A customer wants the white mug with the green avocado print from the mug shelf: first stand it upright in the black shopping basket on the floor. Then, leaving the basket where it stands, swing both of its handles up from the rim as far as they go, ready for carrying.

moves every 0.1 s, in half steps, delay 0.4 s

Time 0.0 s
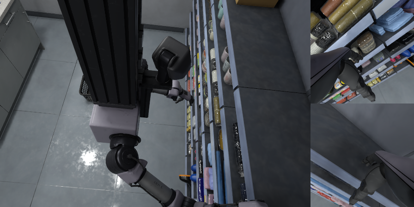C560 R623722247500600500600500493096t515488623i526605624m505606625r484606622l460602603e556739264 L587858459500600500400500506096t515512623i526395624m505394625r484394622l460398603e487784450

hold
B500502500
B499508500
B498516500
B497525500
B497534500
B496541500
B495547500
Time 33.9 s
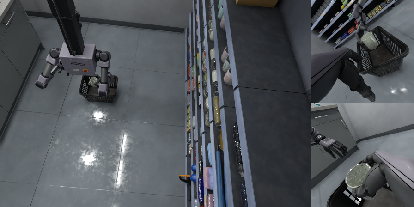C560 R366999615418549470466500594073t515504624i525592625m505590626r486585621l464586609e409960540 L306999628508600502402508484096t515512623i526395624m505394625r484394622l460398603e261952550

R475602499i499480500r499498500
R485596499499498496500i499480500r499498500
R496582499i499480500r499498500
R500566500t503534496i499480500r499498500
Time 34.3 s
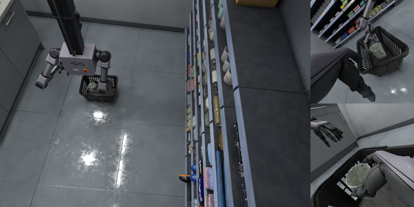C560 R358999613418549470466500594073t515504624i525592625m505590626r486585621l464586609e406968552 L306999628508600502402508484096t515512623i526395624m505394625r484394622l460398603e261952550

R503546499i499480500r499498500
R501536498499500497500i499480500r499499500
R499532497t502534496i499480500r499498500
R501528498i499480500r499498500
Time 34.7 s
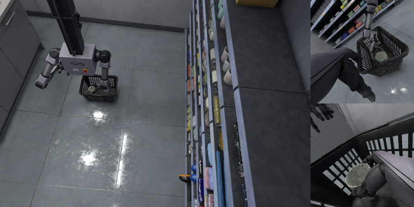C560 R354999613419550470465501594073t516504624i525592625m505590626r486585621l464586609e407975571 L306999628508600502402508484096t515512623i526395624m505394625r484394622l460398603e261952550

R502520501i499480500r499498500
Ri499480500r499498500e505502534
Ri499480500r499498500
Ri499480500r499498500
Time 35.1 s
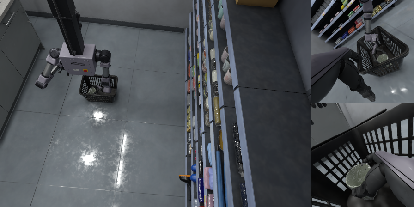C560 R354999613419551469465502594073t515504624i525592625m505590626r486585621l464586609e410978585 L306999628508600502402508484096t515512623i526395624m505394625r484394622l460398603e261952550

Ri499480500r499498500
Rt501517500i500490501m500495500r499499500
Rt501500500i500499500m500499500r500499500
Rt500499500i500501500m500501500r500501500l500501500
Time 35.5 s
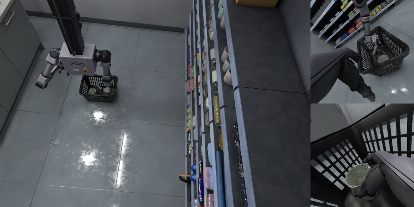C560 R354999614419551470465501594073t515504624i525592625m505590626r486585621l464586609e411979593 L306999628508600502402508484096t515512623i526395624m505394625r484394622l460398603e261952550

hold
Rt500501500i500501500m500501500r500502500
R500500500t501500500i500501500m500501500r500502500
Rt500496500i500505500m500505500r500505500l500502500
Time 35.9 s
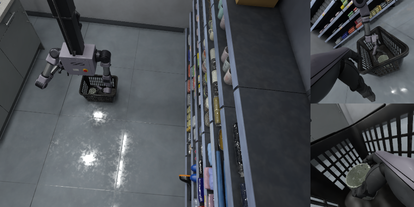C560 R354999613419551470465501594074t515502624i525592626m505591626r486585621l464586609e411979593 L306999628508600502402508484096t515512623i526395624m505394625r484394622l460398603e261952550

Rt500490500i501506501m500509500r499511500l498508498
Ri501505501r499511500l498510496
Rt500496500i500503500r499509500l498508496
hold
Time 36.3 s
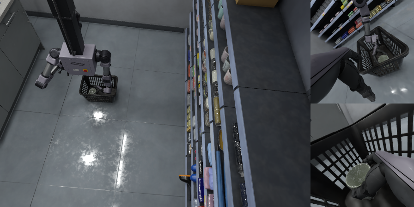C560 R354999613420551469465502594078t515501624i525594625m505593626r486587621l464587609e411979593 L306999628508600502402508484096t515512623i526395624m505394625r484394622l460398603e261952550

Ri500500499
R500494500i500499500r500501500
R498478499
R499464497
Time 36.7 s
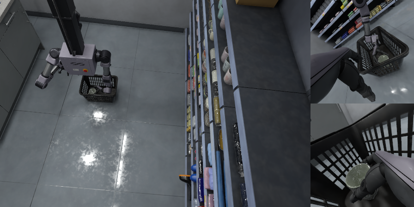C560 R354999613420551469465502594095t515491624i525601626m505601626r485599622l462594607e411979593 L306999628508600502402508484096t515512623i526395624m505394625r484394622l460398603e261952550

R499452496
R503434499
R506416502503498499500
R514408503508494496500
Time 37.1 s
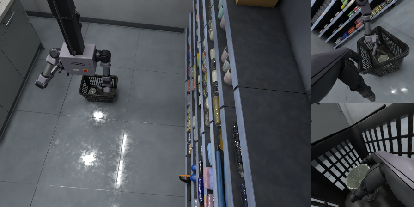C560 R354999614420551469465502594094t515492624i525601626m505601626r484601622l462595607e410979586 L306999629508600502402508484096t515512623i526395624m505394625r484394622l460398603e261952550

R524402505510490495500
R535398504514484492500
R541400504516480491500
R543404505516480491500
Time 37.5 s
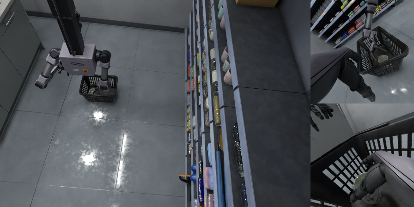C560 R355999613420552469465502593094t515492624i525601626m505601626r484601622l462595607e406974564 L306999628508600502402508484096t515512623i526395624m505394625r484394622l460398603e261952550

R541414504514482492500
R531434503511486493500
R518458502508490496500
R508478501
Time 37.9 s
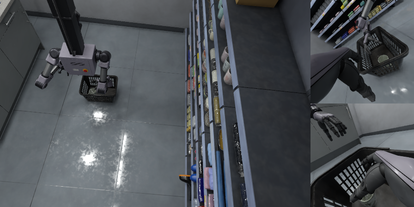C560 R362999614427559466455496589094t515492624i525601626m505601626r484601622l462595607e404966549 L306999628508600502402508484096t515512623i526395624m505394625r484394622l460398603e261952550

hold
hold
R500502500500498500500
hold
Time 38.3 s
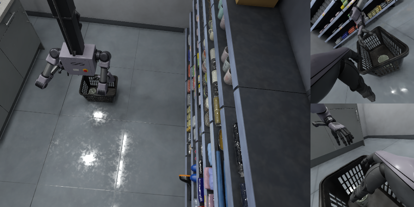C560 R369999614434566465447492584094t515492624i525601626m505601626r484601622l462595606e406962543 L306999628508600502402508484096t515512623i526395624m505394625r484394622l460398603e261952550

hold
R512496502505494498500t500502500i500498500m500499500r500497500l501496502 L506506496500502500500t500498501i500502501m500502500r500502500l500502501
R526490503511486493500t500505500i499494500m500495500r501494500l501493503 L514512492499504502500t500495501i499505501m500506500r501506500l501504502
R545486504517480487500t500508500i499492500m500492500r501491500l502491503 L525518490499506502500t500491501i499509501m500509500r501509500l501506503
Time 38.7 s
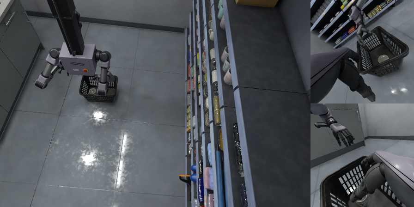C560 R369999614434566464446491583094t515492624i525601626m505601626r484601622l462596606e407962543 L306999628508600502402508484096t515512623i526395624m505394625r484394622l460398603e261952550

R557484502521476484500t500510500i499490500m500490500r501490500l502491501 L532522488499506504500t500490501i499510500m500511500r501510500l501506503
R559486502523472485500t500511500i499490500m500489500r501489500l502490500 L533526485501508504500t500489500i499510500m500511500r501510500l501506503
R557488502523472485500t500511500i499490500m500489500r501489500l502491499 L535530481501510504500t500490500i499510500m500511500r501511500l502507503
R557492502523472485500t500511500i499490500m500489500r501489500l502491500 L535530481498510506500t500489500i499510500m500511500r501511500l502508502
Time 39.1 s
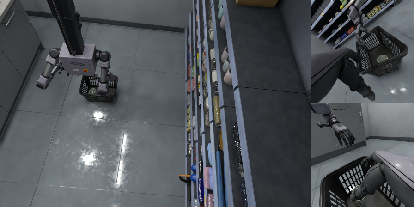C560 R371999614438569463441490580089t515495625i525598626m505600626r485598622l463592608e409963544 L307999627507600502401508485096t515510624i526397625m505396625r484396622l461400604e265954549

R559496502523472485500t500510500i499490500m500489500r501490500l501495500 L536530483498510506500t500489500i499510500m500511500r501511500l502509501
R561502503520472486500t500510500i499489500m500489500r501489500l501495500 L536530483499510504500t500489500i499510500m500511500r501511500l502510500
R563504504523472485500t500510500i499495500m500494500r500495500 L533528485499508504500t500490500i499511500m500511500r501511500l502509500
R563508502523474485500t500503500i499494500m500494500r500496500 L524524487499506504500t500491500i499507500m500505500r500505500l502510500
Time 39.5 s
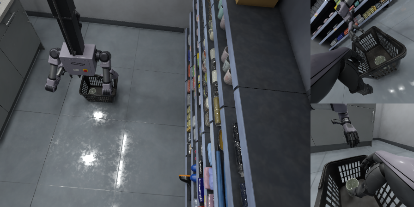C560 R384999615453581465426485566063t515508625i524585626m505586626r486585622l465579609e420963544 L313999624505600502401505491071t515496624i524410626m505410625r485410622l462408608e285961546

R564510500523474485500t500503500r500498500 L516522491499506504500t500498500i500505500m500505500r500505500l501506500
R564512500523472485500t500503499i500496499m500498499 L511520493t500497500i500504500m500504500r500504500l501505500
R561512501523472485500t500509498i500495499m500497499 L508518495499502502500m500501500l501503500
R563512502521474484500t500501500i500501500m500499500 L505518498t500489498i499507499m500502499
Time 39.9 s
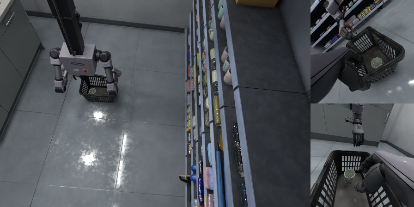C560 R397999616469590471413485547039t515520625i523573626m505574626r487572622l467572609e433962545 L321999620502600500400502498045t515483625i523424626m505424625r487424622l465421609e305964546

R564510500521474484500i500502500 L503518497t500498500i500501500m500501500
R562510499521474484500m500501500 L503518499502502501500i500499500
R556512499520476486500 L503520499
R542522501517482489500 L500520500500500500500t500501500
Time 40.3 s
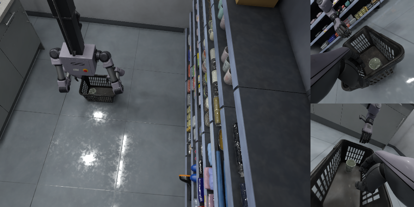C560 R411999617484597482404489526029t515525624i522568625m505570625r487570622l467571609e447958547 L323999619500600500400500501034t515479625i523430626m505429625r487429622l467428609e312964548

R528530500511488493500 L498518499
R513538500506494496500 L497518501
R502540501 L497518501
R500538500 L498518499
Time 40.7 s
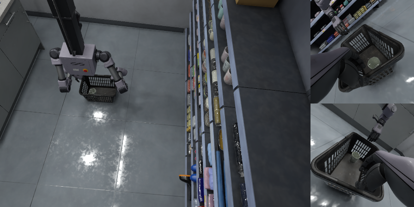C560 R424999617496600495400496508031t515524624i523570625m505570625r487570622l467571609e458953548 L324999618500600500400500502031t515476625i522431626m505430625r487430622l467429609e313965548

R500532500 L500514500
R500520500
R500508500
hold
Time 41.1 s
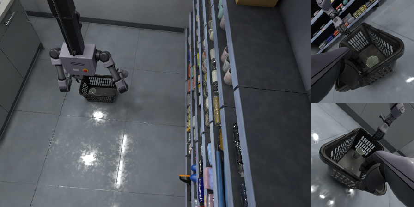C560 R428999617499600500400499502031t515524624i523570625m505570625r487570622l467571609e455955549 L324999619500600500400500501031t515476624i523430626m505430625r487430622l467429609e312966549

hold
Rt500502500i500499500m500499500r500498500l500498500 Lt500498500i500502500m500502500r500502500l500502500
Rt500506500i500496500m500495500r500495500l501495500 Lt500495500i499505500m500505500r500505500l501505500
Li499505500m500505500r500505500
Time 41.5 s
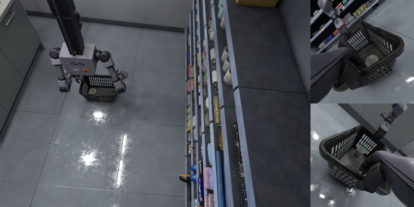C560 R428999617500600500400500502031t515524624i523570625m505570625r487570622l467571609e452958550 L324999619500600500400500501031t515476624i523430626m505430625r487430622l467429609e312966550

Rt500505500i500496500m500495500r500495500l501495500 Lt500496500i499506500m500505500r500505500l501505500
Rt500504500i500496500m500495500r500495500l501496500 Lt500496500i499506500m500505500r500505500l501505500
Rt500504500i500496500m500495500r500495500l501496500 Lt500496500i499506500m500505500r500505500l501505500
Rt500504500i500496500m500495500r500495500l501496500 Lt500496500m500505500r500505500l501505500
Rt500505500i500496500m500498500r500495500l501496500 Lt500496500i500501499m500501500r500505500l501505500
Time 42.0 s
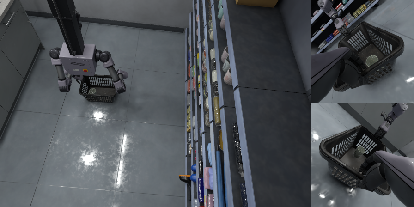C560 R428999617500600500400500502022t515529624i522567625m505566625r488566622l468567609e452958550 L324999619500600500400500501022t515472624i522435626m505435625r488435622l468434609e312966550

R500500500500498500500t500505500i500496500m500500499r500495500l501496500 Lt500496500i500500499r500505500l501505500
Rt500501500i500499500m500499500r500499500l501496500 Lt500496500m500499499r500506500l501505500
Rt500505498i500498499m500497499r500499499 Lt500498499i500503499m500503499r500504500
Rt501507497i500497499r500498499 L498502499t500495498i500506499m500504499l500501500
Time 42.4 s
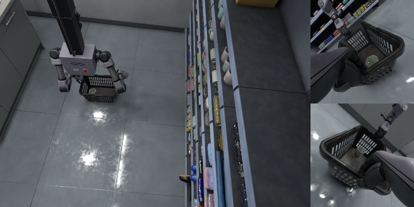C560 R428999617500600500400500502013t515533625i522562625m505561626r488560622l469562609e452958550 L324999619500600500400500501013t515467624i522440626m505439626r488441622l469440609e312966550

Ri500496499m500496499r500499499l500499500 Lt500494498i500505499r500504498
R501498496l500498500 L499500497i500503499
R503494492m500496499 L499498497
R503492492 L499496497r500503499
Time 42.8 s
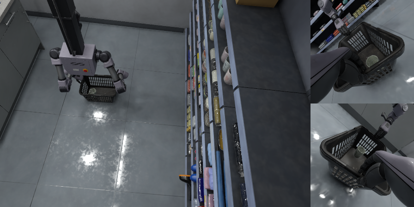C560 R428999617500600500400500501011t515535624i522561625m505561626r488558622l470557609e452958550 L324999619500600500400500501011t515466625i522440625m505440625r488443623l470445609e312966550

R501492496t500505499 L499494497i500502500l500501500
R501490498499500502500 L499490497499500497500
R501484498499500504500 L501484498499500496500
R499470497500502506500t501504499 L503470497500500494500
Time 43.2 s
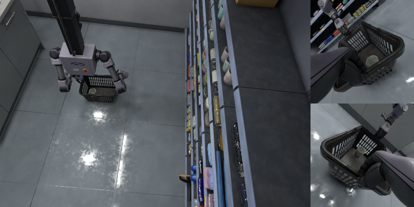C560 R429999617500600500400500501009t515537624i522560625m505560626r488558621l470556609e453957549 L324999619500600500400500501009t515465624i521442625m505441625r488443622l470445609e312966550

R494454498500502511500 L508452496500500489500t501494499
R490438498501500520500 L512438496499500480500
R484428498500500528500 L518430498500500472500t502494498m500502499
R477428500500500536500 L526430499500500466500t501493498i500502499m500501500
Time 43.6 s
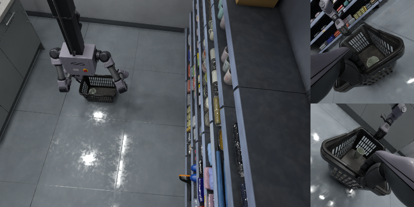C560 R429999617498600500400498501007t515537624i522559625m505559625r488559621l470555609e455955549 L324999618502600500400502502008t515464624i521442625m505442625r488443623l470446609e311965549

R470432500499500538500t502505499 L532434499499500461500
R464438500500500540500 L539438497498500459500
R461446501501500539500t501506499 L543446499497500461500i500501500
R466456500500500534500 L543458499498500465500
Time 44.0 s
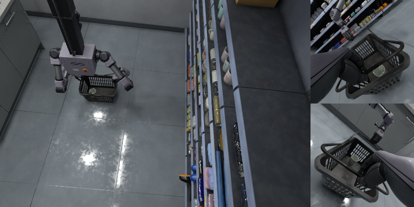C560 R425999617483599500401483501008t515536624i522559625m505559625r488558621l470555609e470945551 L327999618517599500401517502008t515466625i521443625m505443624r489445622l470446609e304963546

R470466500500500528500i500498500 L539468499498498470500
R477476500501502520500m500498500l500499500 L532478499499498478500t501495499r500502499
R483482500501502515500i500497499m500497499 L524486498499500485500
R494490500499500508500 L515494499499500491500
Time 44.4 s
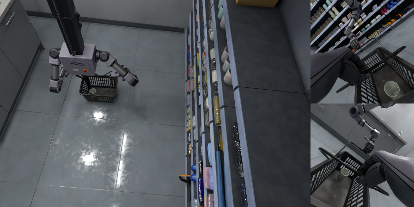C560 R416999617458591500409458501005t516538624i521558625m505558625r488558621l470555609e483935558 L335999618542591499409542502006t514465624i521444624m505443625r489446622l470446609e292961545

Rt500504499i500497499l500499500
Rt500505498 Lr500502499
R502500501
R500498500499500502500t500504499r500501500 L504500499501500498500t500497499r500502499
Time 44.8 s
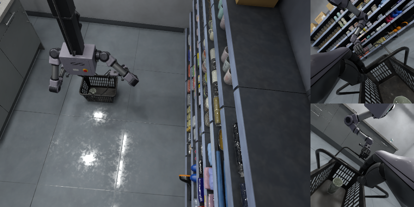C560 R411999617446584501416446501005t515538624i521558625m505558626r488558621l470555609e483935559 L341999618553585499415553502006t514464624i521444625m505443625r489445622l470446609e291961545

R489488500500500511500t500501500i500499500m500499500r500500501 L515490499500500489500t500499500i500501500r500501500
R477476500501500520500t500499500i500501500m500501500r500501500l500501500 L530478500501498479500t500501500i500499500r500499500
R466470500502500530500 L540470502500498470500m500499500l500499500
R460468500501500537500i500502500m500502500r500501499l500502500 L545468499499500463500t500501500i500498500m500498500r500499500l500498500
R457474501501500539500t500499500r500502500l500502500 L542474501500500460500t500501500r500498500
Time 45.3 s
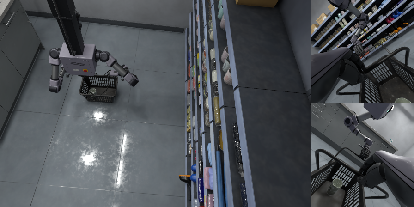C560 R411999617445584500416445501005t515538624i521558625m505558625r488558621l471554609e482936559 L342999618554584499416554502006t515464624i521444625m505443625r489445622l470446609e290961545

R454478502500500540500t500497500i500503500m500503500r500504500l499504500 L542478501500500460500t500503500i500497500m500496500r500497500l499496500
R454484502500500540500t500492500i501507500m500506500r499507500l498508500 L543484499498500459500t500506500i501493500m500493500r499492500l498492500
R452488502500500540500l498509500 L547488500498500459500r499492500l498491500
R455494501500500540500t500495500i500503500r500503501l498507500 L548494498498500459500l499493500
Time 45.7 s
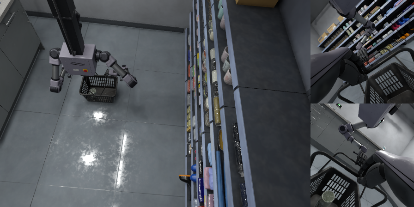C560 R404999617430571501429430501008t515536624i522559625m505559625r488559621l470555609e478941558 L350999618570572499428570501008t515466625i521443625m505442625r488444622l470445609e292962546

R453498500500500540500l499504500 L547496500500500460500i500498501l499496500
R455502501500500536500 L545502499499500463500r500499500
R459504502501500532500 L539504499499502468500
R470506502501498526500 L532506499501502475500
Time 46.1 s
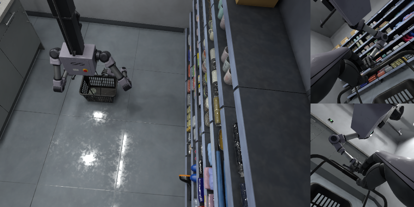C560 R394999617413549502451413501020t515530624i522565625m505564625r488565621l469562609e464954555 L360999618587549499451587501020t514471625i522437625m505436625r488437622l469437609e299965549

R478506501500498517500 L523504500501500481500
R489502502499500508500 L513502500
R496500501 L504502499
Lt501498500i500499500
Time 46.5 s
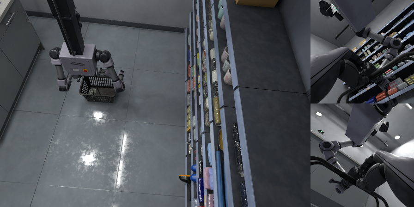C560 R384998617403523502477403500023t515528624i522565625m505566626r488566622l468566609e446964556 L369999617597523499477597500023t514473625i522435626m505435625r488434622l468433609e310969555

hold
R502500501t501500500i500502500m500502500r500502500l500502500 L500500500t502500500i500498500m500498501r500499500l500499500
R523500500t501496500i501506500m500506500r500505500l499506500 L477498500t502504500i500495500m500495501r500495500l499495500
R554496498t500492500i501509500m500509500r499508500l498509500 L447496500t501508499i501492500m500492500r499492500l498492500
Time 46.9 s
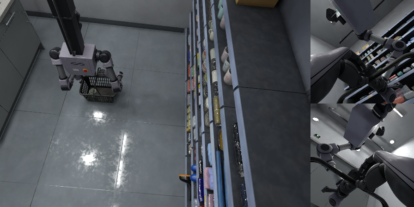C560 R382999617401515502485401500024t515526624i522565625m505566626r488566622l468566609e441967557 L372999617599515499485599501024t514473625i522435626m505435625r488434622l468433609e313970557

R582484498500498494500t500489500i501511500m500510500r499510500l498510500 L416484501500500506500t500511500i501490500m500490500r499490500l498490500
R599470498500498487500t500490500i501510500m500509500r499510500l498508500 L401470502499500515500t499511500i501490500m500490500r499490500l498491500
R599460498500500483500l499505500 L401460502500500517500m500493500l499494500
R592460498500500483500 L410460501500500517500t500503500
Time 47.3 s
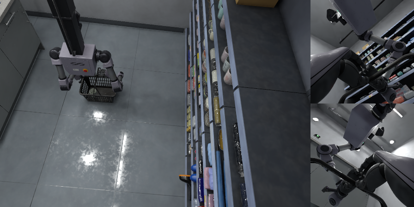C560 R385999617401515502485401500030t515525624i522569625m505569626r487569622l467570609e442967558 L369999618599515499485599501029t516475625i522431626m505431626r487431622l467430609e311970557

R571468498498500487500l500501500 L429466502500500513500t500501500
R551476501499500491500l500501500 L448476502499500508500
R525488501 L473488503501500504500
L492496499
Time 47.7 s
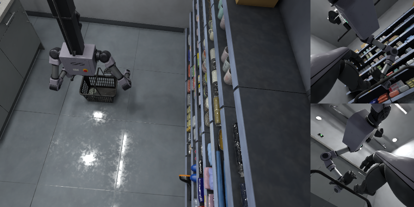C560 R404993617403525501475403500051t515514624i524580625m505580626r486580622l465580609e464956560 L349993618597525499475597501051t515486625i523420626m505420626r486420622l465420609e287967554

hold
L501500498
hold
hold
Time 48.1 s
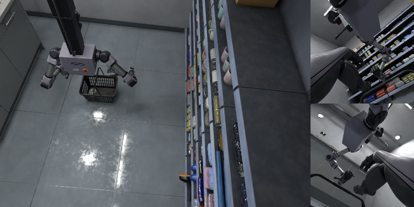C560 R414989617405531501469405500052t515513624i524581625m505580626r486581622l465581609e479944563 L340989619595531498469595501052t515487625i524420626m505420625r486420622l465420609e269960555

hold
L499500502
hold
hold
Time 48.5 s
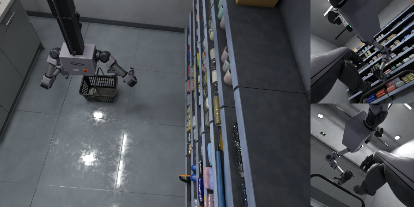C560 R414989617405530501470405501052t515513624i524581625m505580626r486581622l465581609e479944563 L340989618595531498469595501052t515487625i524420626m505420625r486420622l465420609e269960555

hold
hold
hold
hold
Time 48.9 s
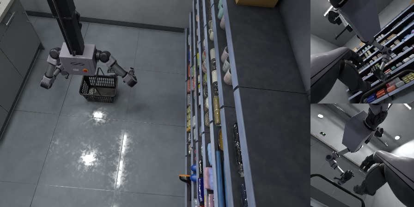C560 R414989617405530501470405501052t515513624i524581625m505580626r486581622l465581609e478944563 L340989618595531498469595501052t515487625i524420626m505420625r486420622l465420609e269960555

hold
hold
hold
hold
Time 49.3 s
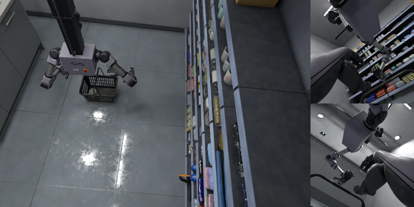C560 R414989617405530501470405500052t515513624i524581625m505580626r486581622l465581609e478944563 L340989618595531498469595501052t515487625i524420626m505420625r486420622l465420609e269960555

done
